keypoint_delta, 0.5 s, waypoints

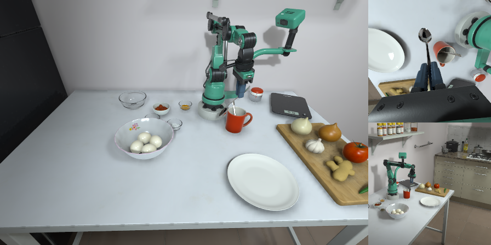R 203 291 596, 10 99 13, -23 -10 97, 7. Camera 513, 1 58 81, 100 -2 0

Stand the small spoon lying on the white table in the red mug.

R523491547538490515537492505
